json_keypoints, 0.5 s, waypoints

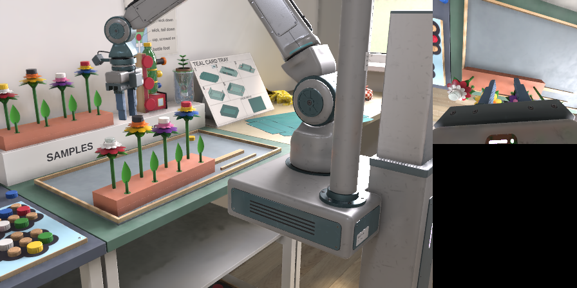R 544 202 987, 0 -1 -100, 34 -94 1, 40. Base. Camera -443 908 1267, 65 -70 -30, -74 -68 -1
{"arm": {"points": [544.3, 203.4, 1107.2, 533.4, 230.3, 987.0, 554.0, 174.3, 987.4]}, "base": [0.0, 0.0, 0.000]}

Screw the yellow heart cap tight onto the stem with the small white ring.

{"arm": {"points": [622.4, 33.6, 1066.1, 599.2, 52.7, 946.2, 643.9, 13.1, 946.1]}, "base": [-0.2, 0.0, 0.000]}
